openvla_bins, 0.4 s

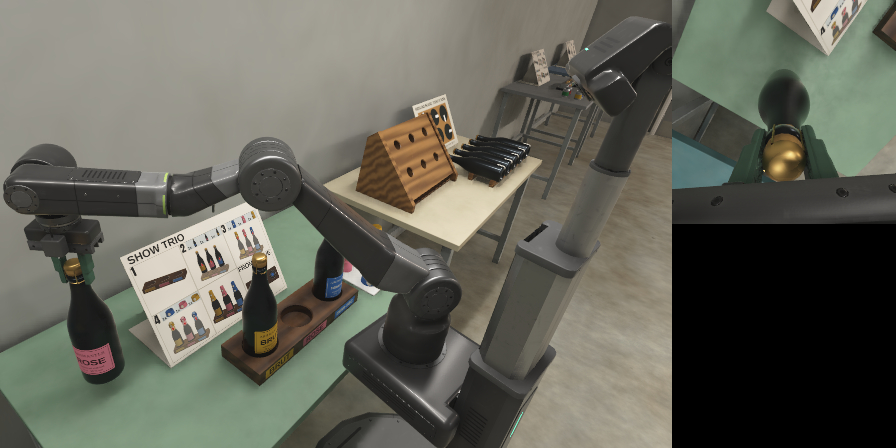R -502 101 819, -9 85 52, 100 7 6, 34. Base. Camera 1609, 9 -85 -52

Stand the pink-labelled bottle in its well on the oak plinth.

147 109 122 128 119 123 0 128 128 128
